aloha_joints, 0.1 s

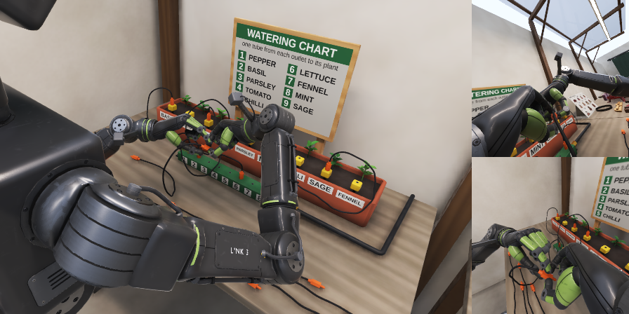R joints 49 23 -31 94 85 -85 16, 458 -22 205, -48 46 -75, 70 71 -1, 6, tips 16 27 107, 19 51 108, 7 45 63, -10 43 56, -22 41 51. L joints 14 16 -18 116 81 -42 -30, 447 -15 219, 26 -83 -49, -43 35 -83, 10, tips 15 -29 124, 16 -64 125, 6 -43 74, -10 -40 66, -21 -39 59. Torso joints 415. Base. Camera -97 -470 664, 70 45 -56, 58 -81 8
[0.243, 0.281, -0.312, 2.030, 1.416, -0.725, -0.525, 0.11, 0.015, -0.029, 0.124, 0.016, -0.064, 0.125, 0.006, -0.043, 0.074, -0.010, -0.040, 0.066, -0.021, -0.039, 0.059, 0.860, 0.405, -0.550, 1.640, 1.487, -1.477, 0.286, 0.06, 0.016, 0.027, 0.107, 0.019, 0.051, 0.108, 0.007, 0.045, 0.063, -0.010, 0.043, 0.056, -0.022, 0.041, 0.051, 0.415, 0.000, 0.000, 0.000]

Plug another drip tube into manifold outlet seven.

[0.221, 0.264, -0.309, 2.022, 1.431, -0.700, -0.550, 0.11, 0.015, -0.029, 0.124, 0.015, -0.065, 0.126, 0.006, -0.043, 0.074, -0.010, -0.040, 0.066, -0.021, -0.039, 0.059, 0.860, 0.404, -0.550, 1.639, 1.486, -1.477, 0.286, 0.00, 0.015, 0.029, 0.105, 0.021, 0.043, 0.103, 0.007, 0.045, 0.063, -0.010, 0.043, 0.056, -0.022, 0.041, 0.051, 0.415, 0.000, 0.000, 0.000]
